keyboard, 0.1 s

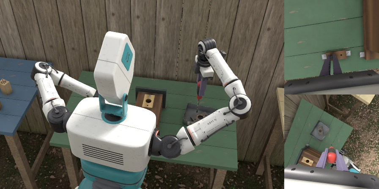R 280 1126 1216, 1 100 0, 18 0 -98, 29. L -205 1457 1244, 0 100 1, 99 0 -16, 10. Base. Camera 1489, 0 69 73, 100 0 0

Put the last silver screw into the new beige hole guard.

R> x29 L> r8 x10
